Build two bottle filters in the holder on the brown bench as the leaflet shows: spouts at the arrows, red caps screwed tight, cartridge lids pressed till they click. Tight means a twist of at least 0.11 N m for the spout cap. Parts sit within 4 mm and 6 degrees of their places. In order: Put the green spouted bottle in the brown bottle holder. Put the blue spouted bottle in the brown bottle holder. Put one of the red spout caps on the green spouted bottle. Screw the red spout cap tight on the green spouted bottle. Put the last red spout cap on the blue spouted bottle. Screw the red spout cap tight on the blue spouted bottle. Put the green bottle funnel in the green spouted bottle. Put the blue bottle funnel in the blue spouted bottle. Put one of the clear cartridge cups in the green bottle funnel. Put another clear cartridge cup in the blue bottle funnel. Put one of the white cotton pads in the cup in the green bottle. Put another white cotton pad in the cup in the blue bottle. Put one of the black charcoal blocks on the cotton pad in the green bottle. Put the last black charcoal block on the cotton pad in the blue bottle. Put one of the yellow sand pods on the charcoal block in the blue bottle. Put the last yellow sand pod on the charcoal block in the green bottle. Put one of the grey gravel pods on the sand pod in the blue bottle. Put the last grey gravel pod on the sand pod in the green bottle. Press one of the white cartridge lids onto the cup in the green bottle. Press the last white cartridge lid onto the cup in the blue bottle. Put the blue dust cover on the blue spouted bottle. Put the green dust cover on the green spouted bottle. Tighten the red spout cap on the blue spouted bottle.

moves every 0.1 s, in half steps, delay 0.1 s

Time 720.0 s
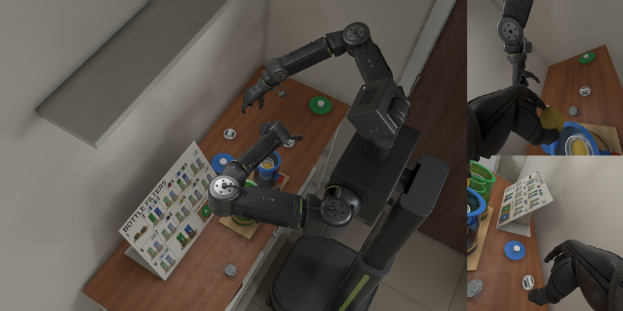C558 R520872530500600500405500468037t513505605i513574605m505536562r492533555l482533550e608797549 L534856484500600500511500401024t513486605i512438605m505463553r491465548l482466543e495804402

R556632443500510502500 L422502338500538500500
R555634441500510502500 L419530343498532500500
R551632440500510502500 L419550353498526498500e541510324
R544616446500510500500 L426562377498518498500
R535594452500508500500 L437562402500512500500
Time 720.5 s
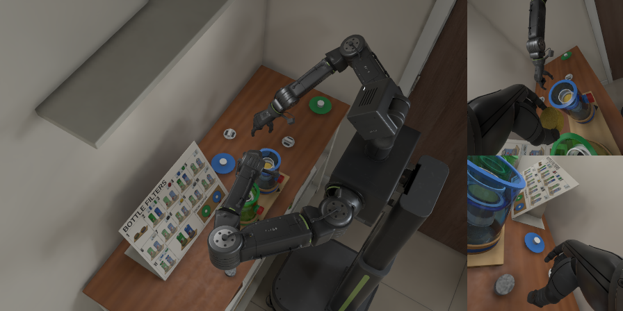C558 R530898519500600500403500475039t513504605i513574605m505536562r492533555l482533550e611811549 L519859454500600500487500401024t513486605i512438605m505463553r491465548l482466543e496802363

R523560469500506502500 L456546437t500487498r500499499l500499499
R513532482
hold
R504504499
hold
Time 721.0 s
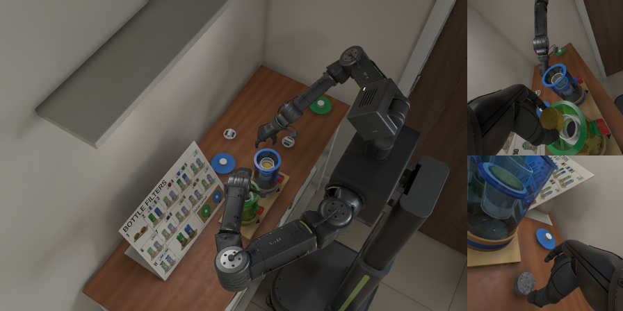C558 R534908514500600500402500478039t513504605i513574605m505536562r492533555l482533550e613823547 L511866444500600500484500401024t512486605i512437605m505463553r491465547l482465543e501804349

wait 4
R502500500 L504498501
hold
hold
R502498500
hold
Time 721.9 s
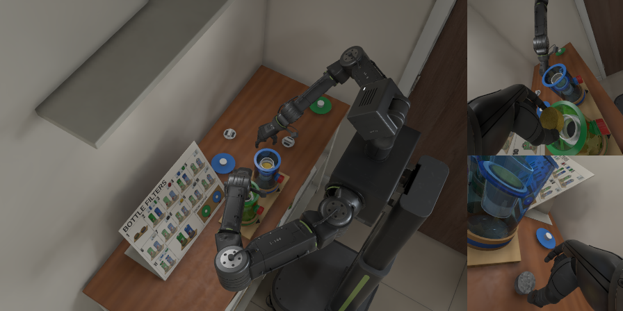C558 R534908514500600500402500478039t513504605i513574605m505536562r492533555l482533550e613823547 L512866444500600500484500401024t512486605i512437605m505463553r491465547l482465543e501804350

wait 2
R502510500 L504510501
R504524501t500503500i500498500 L504522501
R504540499t500504500i500497500 L504538501
R504552499t500508500i500492500m500500498r500501498l500500498 L504550501
R502556498t500501500i500499500m500501500r500501500l501500500 L502554500
R502554498m500500501 L502554500500500500500
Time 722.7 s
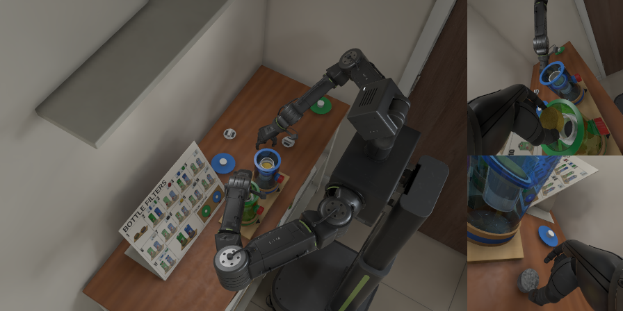C558 R534913515500600500402500478033t513508605i513571605m505536562r492534555l482533550e612826546 L512871444500600500484500401024t512486605i512437605m505463553r491465547l482465543e501806351

R502544500m500500501r500500501l500500501 L502544498
R502534498 L502532498
L502518498
hold
hold
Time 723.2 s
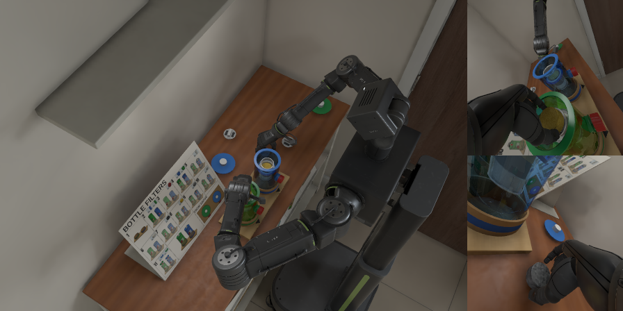C558 R534921515500600500402500478034t513507605i513571605m505537562r492534555l482533550e611832544 L512879445500600500484500401024t512486605i512437605m505463553r491465547l482465543e500810352

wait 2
Rt500505500i500495500 L502500498t500493499i501507499
Lt500501500i500501500
Rt500505500i500495500 Li500499500
Rt500504500i500495500 Lt500501500i500498500
Rt500504500i500495500 Lt500501500i500498500
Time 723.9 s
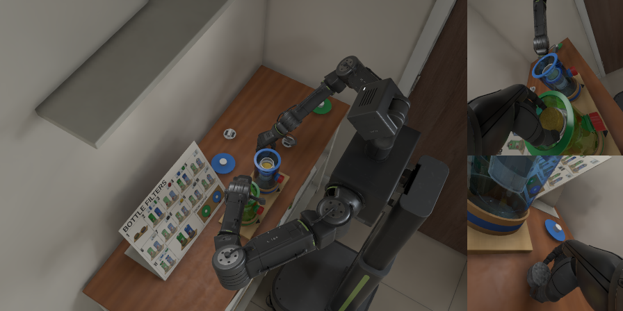C558 R534922515500600500402500478028t513511605i513567605m505537562r492534555l482533550e611832544 L512880445500600500484500401026t512488605i512436605m505463553r491465547l482465543e500810352

Rt500504500i500495500 Lt500503500i500497500
Rt500502500i500497500 Lt500501500m500501504r500502502l500501501
Rt500507499i500493499m500500498r500500499l501500499 Lm500501506r500501505l500502505
Rt500512498i501488498m500500497r500500497l501500498 Lm500501506r500501504l500501503
Rt501512498 Lm500500504r500500503
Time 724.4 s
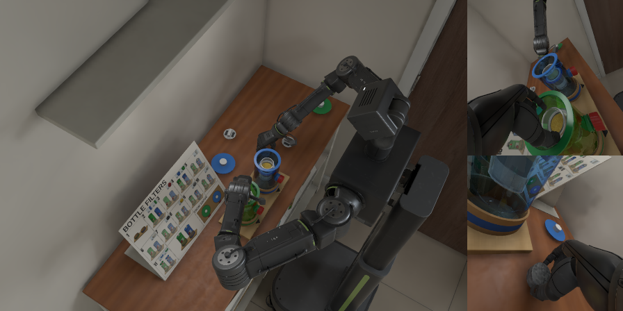C558 R534922515500600500402500478025t513513605i512564606m505537562r492534555l482533550e611832544 L512879444500600500484500401029t512490605i512433605m505464556r492466549l482466544e500810352

R502490500t501513498i502486498m500500497l501500498 L502488500t500498500i500502500m500499504r500500505l501501504
R502472500i502486497r500500498l501500498 L502470500t501493499i501506499m500499502r500500503l501501503
R502450500m500500497r500500498 L502448500t501489499i501511499m500500498r500499500l501500501e501474496
R502434498r500500498l500500498 L502432498t501487498i502512498r500500498l501500498
R502432498500500498500 L502430498t500502501i500497501m500500501r500500501l500500501
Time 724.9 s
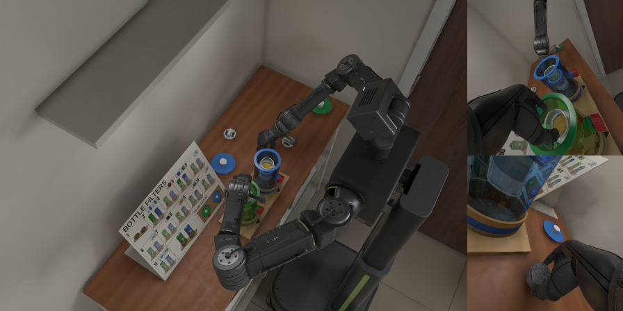C558 R534919515500600500402500478023t513514605i513563605m505537557r492534552l483533547e612830545 L512876445500600500484500401020t513483604i513439605m505463561r492466554l482467549e501809352

R502440498m500500498r500500498l500500498 L504440499i499493501m500500502
R502458498 L502456500t499507501m500500503
R500474498 Lr500500501l500500501
Rm500501498r500501498l500501499
hold
